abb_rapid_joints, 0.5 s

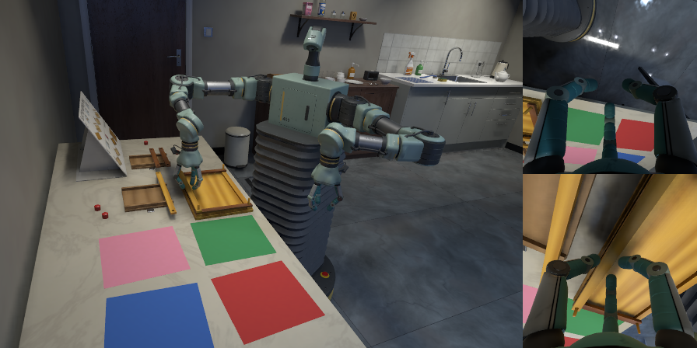R joints 92 37 -106 98 116 -89 -63, 511 -193 54, 0 0 -100, -86 50 0, 30, tips 0 -25 146, 17 13 145, -18 13 145. L joints 87 64 -88 128 124 -110 24, 380 297 117, 0 0 -100, -26 97 0, 42, tips 0 29 147, 25 -15 147, -25 -14 147. Torso joints 338. Base. Camera 1347 702 693, -75 -51 -43, -59 80 9
T_ROB_R: MoveAbsJ [92.0,36.9,-106.1,97.9,115.6,-89.3,-62.5], vmax, fine, tool0;
T_ROB_R: g_MoveTo 30.1;
T_ROB_R: Set_thumb [0.0,-24.8,146.5];
T_ROB_R: Set_index [17.4,12.8,145.4];
T_ROB_R: Set_middle [-18.4,13.3,145.4];
T_ROB_L: MoveAbsJ [87.3,64.4,-88.0,128.0,124.2,-109.7,23.9], vmax, fine, tool0;
T_ROB_L: g_MoveTo 41.8;
T_ROB_L: Set_thumb [0.0,29.2,146.5];
T_ROB_L: Set_index [24.8,-14.6,146.6];
T_ROB_L: Set_middle [-24.8,-14.5,146.6];
Set_torso [337.7];
Set_base [0.0,0.0,0.0];

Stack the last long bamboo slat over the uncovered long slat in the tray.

T_ROB_R: MoveAbsJ [90.8,38.0,-102.6,81.2,120.2,-93.4,-79.4], vmax, fine, tool0;
T_ROB_R: g_MoveTo 41.8;
T_ROB_R: Set_thumb [0.0,-29.5,146.7];
T_ROB_R: Set_index [25.0,14.5,146.6];
T_ROB_R: Set_middle [-24.2,14.8,146.4];
T_ROB_L: MoveAbsJ [87.3,64.4,-88.0,128.0,124.1,-109.7,23.9], vmax, fine, tool0;
T_ROB_L: g_MoveTo 41.9;
T_ROB_L: Set_thumb [0.0,29.5,146.8];
T_ROB_L: Set_index [24.3,-14.6,146.5];
T_ROB_L: Set_middle [-24.8,-14.2,146.5];
Set_base [0.1,0.0,0.0];
